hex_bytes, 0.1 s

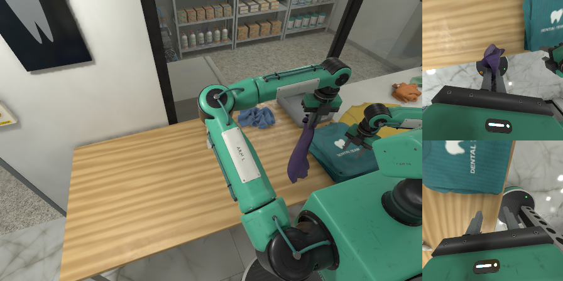R 602 769 616, 0 100 -1, 62 -1 -79, 48. L 359 571 591, 1 100 -1, 100 -1 -4, 7. Base. Camera 990, -2 74 67, 100 2 0

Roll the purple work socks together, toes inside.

8008008008008008008F3800800800800800800EF6800800800
